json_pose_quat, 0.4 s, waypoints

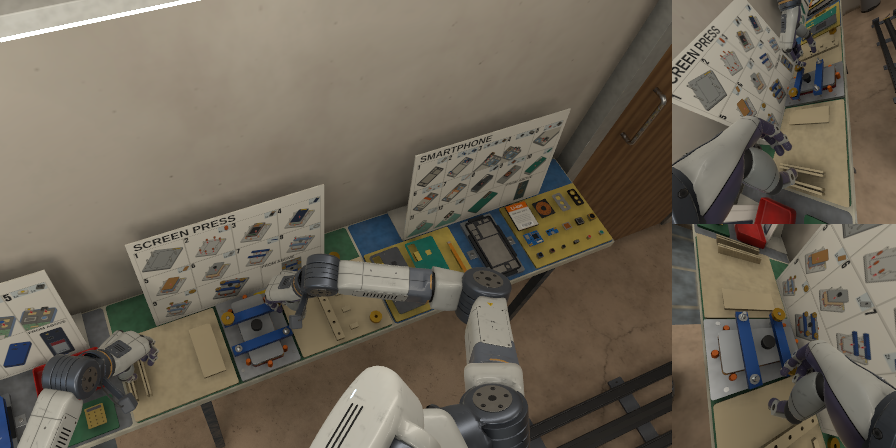R 502 -69 69, -14 -14 -98, 69 69 -20, 24, tips 15 18 124, 16 69 125, 7 44 74, -10 41 66, -22 39 59. L 478 265 119, 0 0 -100, -57 82 0, 26, tips 15 -26 124, 24 -68 125, 7 -67 125, -10 -41 66, -21 -39 59. Base. Camera -12 158 1404, 44 -27 -86, -40 -91 8
{"right": {"position": [0.502, -0.069, 0.069], "rotation": [0.038, -0.382, -0.919, 0.094], "gripper": 0.024, "thumb": [0.015, 0.018, 0.124], "index": [0.016, 0.069, 0.125], "middle": [0.007, 0.044, 0.074], "ring": [-0.010, 0.041, 0.066], "little": [-0.022, 0.039, 0.059]}, "left": {"position": [0.478, 0.265, 0.119], "rotation": [0.001, 0.301, -0.954, -0.001], "gripper": 0.026, "thumb": [0.015, -0.026, 0.124], "index": [0.024, -0.068, 0.125], "middle": [0.007, -0.067, 0.125], "ring": [-0.010, -0.041, 0.066], "little": [-0.021, -0.039, 0.059]}, "base": [0.000, 0.000, 0.000]}

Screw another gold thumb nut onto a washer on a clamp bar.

{"right": {"position": [0.536, -0.056, 0.068], "rotation": [0.039, -0.381, -0.919, 0.096], "gripper": 0.028, "index": [0.016, 0.080, 0.126], "ring": [-0.010, 0.040, 0.065], "little": [-0.021, 0.039, 0.059]}, "left": {"position": [0.479, 0.265, 0.118], "rotation": [0.001, 0.308, -0.951, 0.000], "gripper": 0.027, "index": [0.024, -0.067, 0.125], "ring": [-0.010, -0.041, 0.065]}}
